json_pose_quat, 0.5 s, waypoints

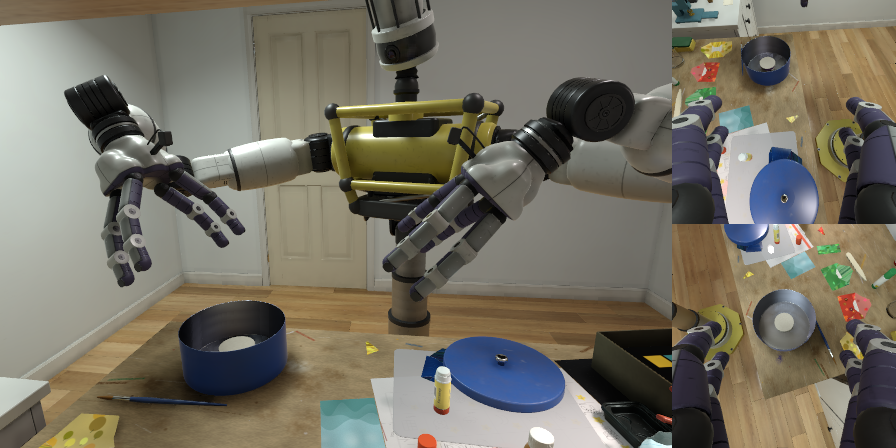R 753 -165 224, -7 57 -82, 99 13 0, 202, tips 29 -117 234, 29 117 234, -29 117 234, -29 -117 234. L 570 225 226, 22 -69 -69, -95 -31 0, 202, tips 30 117 234, 29 -117 235, -29 -117 235, -29 117 235. Camera 1173 451 430, -82 -53 -24, -54 84 -2
{"right": {"position": [0.753, -0.165, 0.224], "rotation": [0.225, -0.629, -0.717, -0.199], "gripper": 0.202, "thumb": [0.029, -0.117, 0.234], "index": [0.029, 0.117, 0.234], "middle": [-0.029, 0.117, 0.234], "ring": [-0.029, -0.117, 0.234]}, "left": {"position": [0.570, 0.225, 0.226], "rotation": [0.230, 0.742, -0.543, 0.319], "gripper": 0.202, "thumb": [0.030, 0.117, 0.234], "index": [0.029, -0.117, 0.235], "middle": [-0.029, -0.117, 0.235], "ring": [-0.029, 0.117, 0.235]}}

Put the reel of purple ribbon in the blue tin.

{"done": true}
